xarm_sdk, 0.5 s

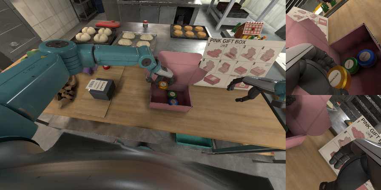R 453 -359 173, 8 3 -100, 94 34 9, 44, tips 15 17 124, 21 76 125, 4 76 125. L 499 -35 109, 2 -3 -100, -39 92 -4, 51, tips 15 -12 124, 21 -78 125, 4 -78 126. Base. Camera 124 14 542, 54 11 -83, 19 -98 0
right.set_servo_cartesian([453.1, -359.0, 173.4, 175.0, 0.1, 109.8])
right.set_gripper_position(388)
right.move_thumb(14.9, 17.3, 124.1)
right.move_index(21.0, 76.3, 125.0)
right.move_middle(4.0, 76.0, 125.3)
left.set_servo_cartesian([498.8, -35.1, 109.3, -177.8, 0.1, -156.8])
left.set_gripper_position(449)
left.move_thumb(15.1, -12.4, 124.4)
left.move_index(21.1, -78.1, 125.3)
left.move_middle(3.6, -78.2, 125.5)
base.move(0.0, 0.0, 0.0)

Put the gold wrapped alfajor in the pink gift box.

right.set_servo_cartesian([453.1, -359.4, 173.3, 175.0, 0.0, 109.8])
right.set_gripper_position(391)
right.move_thumb(15.0, 17.6, 124.3)
right.move_index(20.9, 76.3, 125.0)
right.move_middle(4.0, 76.2, 125.3)
left.set_servo_cartesian([500.7, -32.0, 56.0, -177.8, 0.1, -157.3])
left.set_gripper_position(317)
left.move_thumb(16.3, -33.1, 121.3)
left.move_index(20.4, -64.6, 123.3)
left.move_middle(4.6, -69.9, 123.3)
base.move(0.0, -0.1, 0.0)
